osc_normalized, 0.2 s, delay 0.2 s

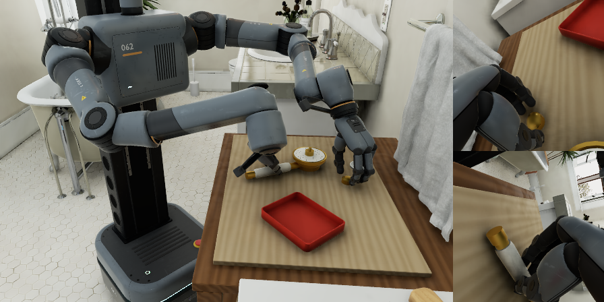R 548 86 34, 7 54 -84, -95 30 11, 14, tips 16 24 123, 24 56 125, 6 54 125, -14 43 56. L 696 191 36, 0 0 -100, -97 26 0, 34, tips 17 -22 123, 26 -74 125, 6 -72 124, -13 -40 61. Camera 1071 -497 490, -68 56 -47, 64 77 -1

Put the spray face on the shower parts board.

[0.000, 0.000, 0.000, 0.000, 0.000, 0.000, 1.00, 0.000, 0.000, 0.000, 0.000, 0.000, 0.000, 0.000, 0.000, 0.000, 0.000, 0.000, 0.000, -0.021, -0.003, 0.159, 0.000, -0.003, -0.042, 0.37, -0.001, -0.017, 0.000, 0.001, 0.007, 0.000, 0.000, 0.008, -0.001, 0.000, 0.000, 0.000]
